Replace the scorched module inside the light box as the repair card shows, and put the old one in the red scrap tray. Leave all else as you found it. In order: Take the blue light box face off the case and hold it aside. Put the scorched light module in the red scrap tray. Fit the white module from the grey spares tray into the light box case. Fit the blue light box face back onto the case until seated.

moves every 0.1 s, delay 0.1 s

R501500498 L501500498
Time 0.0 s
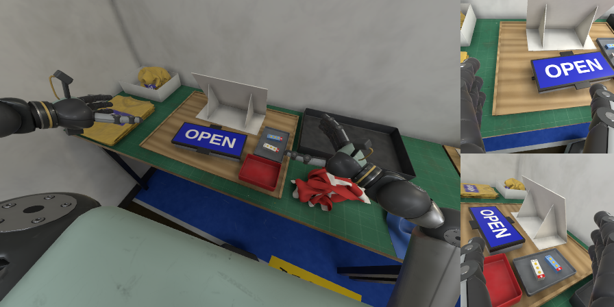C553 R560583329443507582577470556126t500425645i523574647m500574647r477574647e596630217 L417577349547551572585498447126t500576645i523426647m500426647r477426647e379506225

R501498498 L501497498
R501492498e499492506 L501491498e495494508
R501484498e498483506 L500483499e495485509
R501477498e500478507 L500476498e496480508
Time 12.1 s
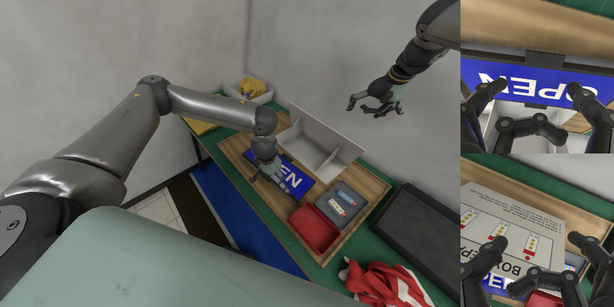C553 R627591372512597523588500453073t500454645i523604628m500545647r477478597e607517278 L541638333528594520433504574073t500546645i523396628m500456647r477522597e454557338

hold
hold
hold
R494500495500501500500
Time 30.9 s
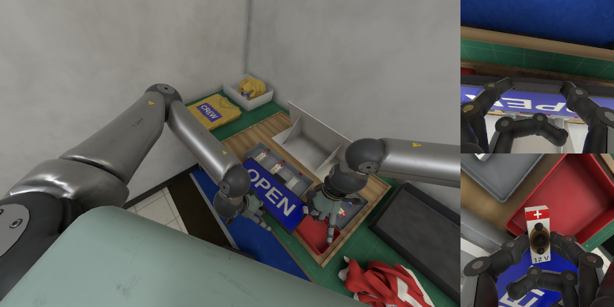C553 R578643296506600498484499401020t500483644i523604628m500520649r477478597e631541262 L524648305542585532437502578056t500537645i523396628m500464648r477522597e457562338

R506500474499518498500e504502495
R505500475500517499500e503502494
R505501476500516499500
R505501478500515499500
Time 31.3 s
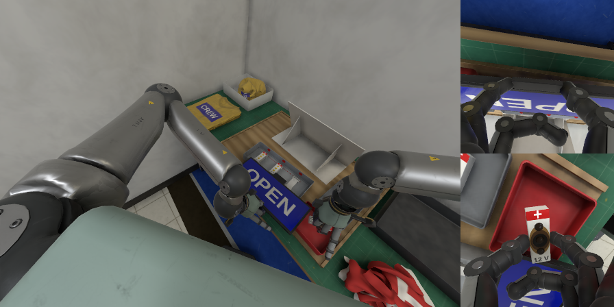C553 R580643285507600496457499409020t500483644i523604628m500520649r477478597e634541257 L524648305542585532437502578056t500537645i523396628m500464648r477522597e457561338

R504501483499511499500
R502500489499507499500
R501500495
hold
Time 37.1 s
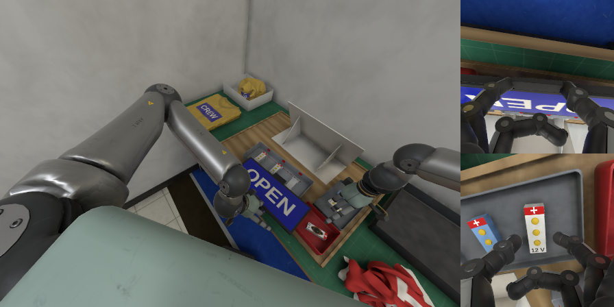C553 R610654304499600501410500456037t500472645i523604628m500526647r477478597e641548244 L524648305542585532437502578056t500537645i523396628m500464648r477522597e456562338

R501508498
hold
hold
hold
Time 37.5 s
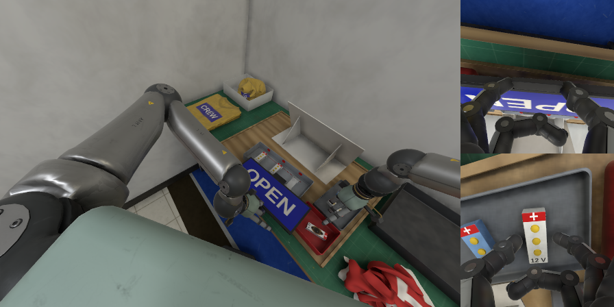C553 R610657304499600501410500456037t500472645i523604628m500526647r477478597e641549244 L524648305542585532437502578056t500537645i523396628m500464648r477522597e456562338

hold
hold
R501499499
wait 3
Rt500508500m500492500
hold
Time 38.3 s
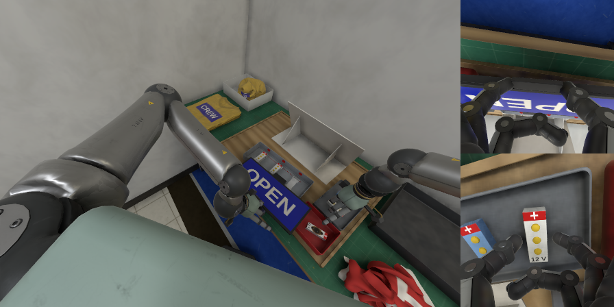C553 R611657305499600501410500456034t500474645i523604628m500525647r477478597e641549244 L524648305542585532437502578056t500537645i523396628m500464648r477522597e456562338

Rm500492500
Rm500492499
Rt500503500m500491499
Rt500504499m500491499
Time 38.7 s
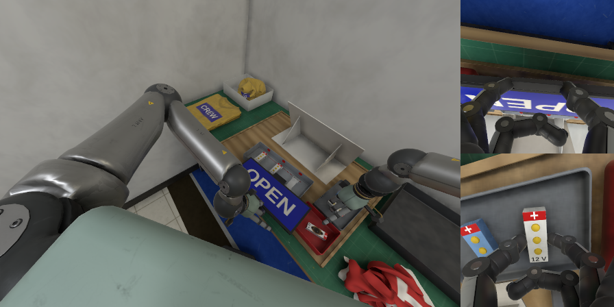C553 R610657305499600501410500456022t500478645i523604628m500518648r477478597e641549244 L524648305542585532437502578056t500537645i523396628m500464648r477522597e456562338

Rt500506499m500490498
Rt500508498m500489497
Rt500509497m500487495
Rt500510496
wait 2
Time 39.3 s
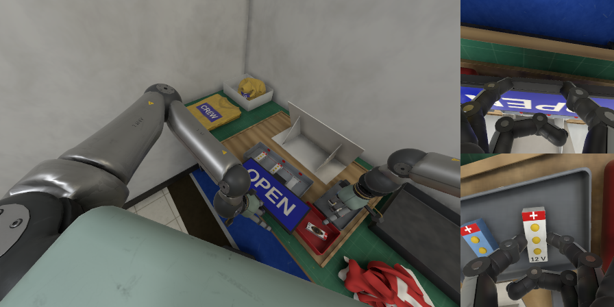C553 R611657305499600501410500456020t500480645i523604628m500517648r477478597e641549244 L524648305542585532437502578056t500537645i523396628m500464648r477522597e456562338

R501494498
R500485498500499500500
R499472500500498500500
R496462502500494500500
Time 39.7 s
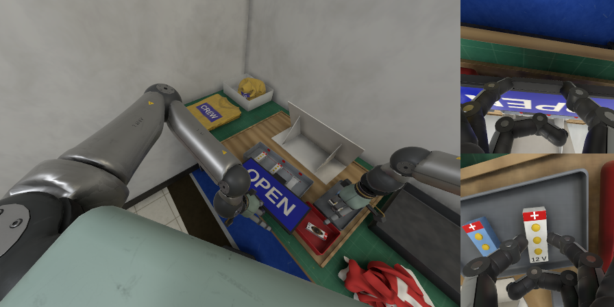C553 R610652304499600501411500455020t500480645i523604628m500518648r477478597e641546243 L523648305542585532437502578056t500537645i523396628m500464648r477522597e456562338

R486467509500482500500
R477480514499470500500e486485532
R473491517499463499500e481487540
R472497519499461499500e479490541
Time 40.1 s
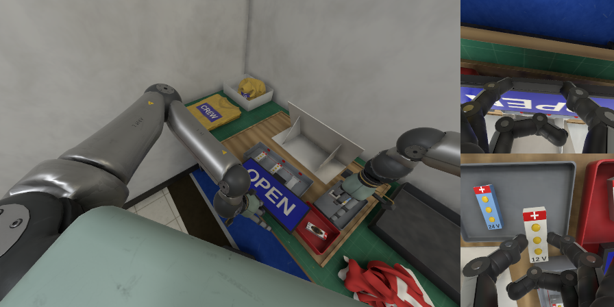C553 R603640310500600500430500429020t500480645i523604628m500518648r477478597e637540251 L523648305542585532437502578056t500537645i523396628m500464648r477522597e456562338

R471500518499461500500
R471500518500461501500
R471500517500461501500
R472500517500461500500
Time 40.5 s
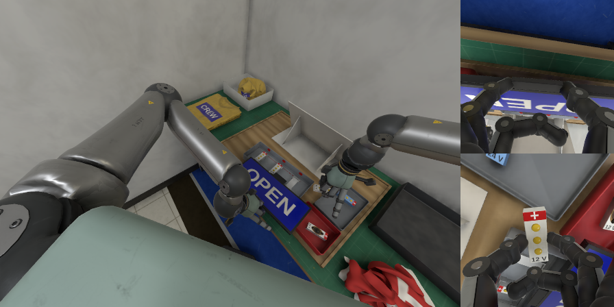C553 R590639318500600499483500401020t500480645i523604628m500518648r477478597e629537264 L524648305542585532437502578056t500537645i523396628m500464648r477522597e457561338

R472500518500462500500e470495536
R472501518499462500500e469494534
R473502517500464500500e469497531
R476504515500467501500e471500527
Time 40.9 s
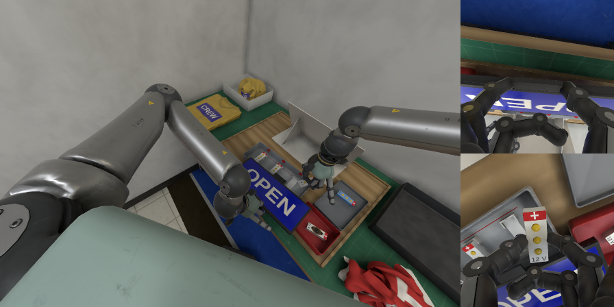C553 R579640325501600499534498406020t500480645i523604628m500518648r477478597e621535273 L524648305542585532437502578056t500537645i523396628m500464648r477522597e457562338

R484512509500477501500e476505522
R492521504500487500500e482513518
R498522500e488516513
R500517499
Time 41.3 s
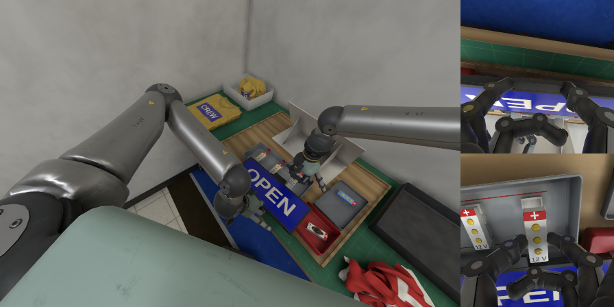C553 R571645330502600498565498424020t500480645i523604628m500518648r477478597e614536281 L524648305542585532437502578056t500537645i523396628m500464648r477522597e457561338

R501509498
hold
hold
R500502498499499499500
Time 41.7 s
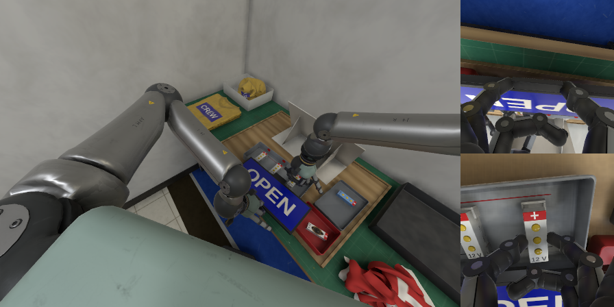C553 R571650330502600499565498424020t500480645i523604628m500518648r477478597e613539282 L524648305542585532437502578056t500537645i523396628m500464648r477522597e457561338

R500504499498499499500
R500505499498500499500
R500505499498500498500
hold
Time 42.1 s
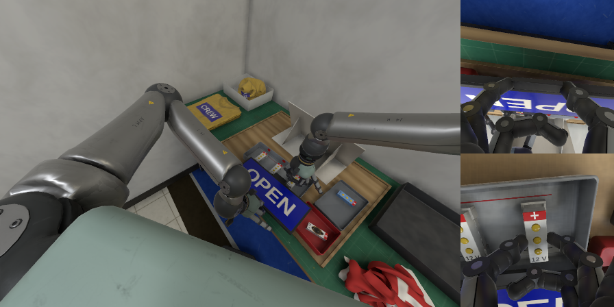C553 R571651331503600496566495425020t500480645i523604628m500518648r477478597e611540284 L524648305542585532437502578056t500537645i523396628m500464648r477522597e457561338

R500501499
R500502499
R500504498
R501504498
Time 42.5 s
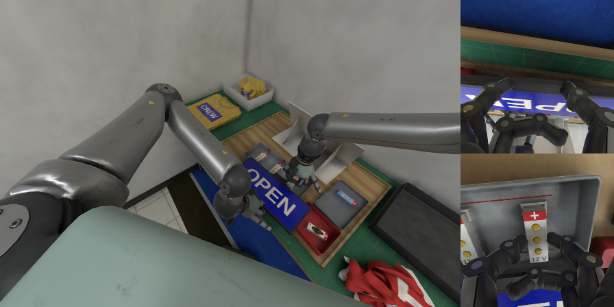C553 R570652331504600495566494425020t500480645i523604628m500518648r477478597e609541285 L524648305542585532437502578056t500537645i523396628m500464648r477522597e457561338

R501504498
hold
hold
hold
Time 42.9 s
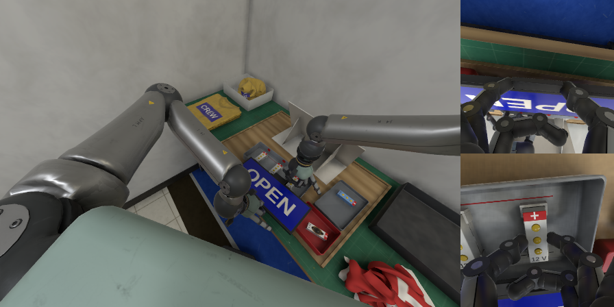C553 R570654331504600495566494425020t500480645i523604628m500518648r477478597e609541285 L524648304542585532437502578056t500537645i523396628m500464648r477522597e457561338

hold
R501503499499500501500
R501505499
R501505499
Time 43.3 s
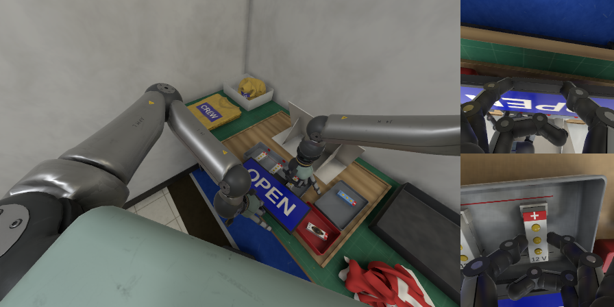C553 R570654331503600494566494425020t500481645i523604628m500518648r477478597e609542285 L524648305542585532437502578056t500537645i523396628m500464648r477522597e457561338

R501506498
R501507498
Rt500498501m500490497
R501506498t500497502m500488496
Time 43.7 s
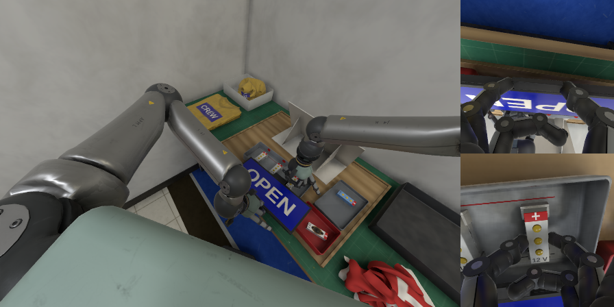C553 R570655331503600495566494425020t500482644i523604628m500519648r477478597e609543286 L524648305542585532437502578056t500537645i523396628m500464648r477522597e457561338

Rt500496503m500487496
R500501499t500499503
R500497499t500502502
R500497499t500506499
